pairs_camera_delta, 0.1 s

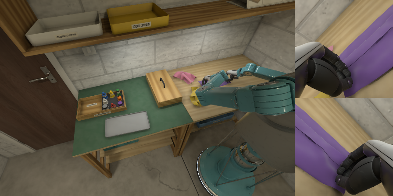R 684 -147 1145, 5 64 77, -28 -73 63, 2, tips 15 41 121, 20 57 123, 4 61 124. L 494 -100 1117, 4 64 76, 27 73 -63, 2, tips 16 -41 121, 20 -56 123, 4 -60 124. Base. Camera 1609, -6 -66 -75

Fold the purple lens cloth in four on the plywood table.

R: position x=+1 y=+2 z=+2 rotation rx=-0.2 ry=+0.2 rz=+0.0 grip=+5 thumb thumb_x=+0 thumb_y=-4 thumb_z=+2 index index_x=+0 index_y=+2 index_z=+1 middle middle_x=+0 middle_y=+0 middle_z=+1 | L: position x=+0 y=+1 z=+2 grip=+5 thumb thumb_x=+0 thumb_y=+5 thumb_z=+2 index index_x=+0 index_y=-2 index_z=+2 middle middle_x=+0 middle_y=+0 middle_z=+0 | base forward=+0 left=+0 turn_left=+0.0
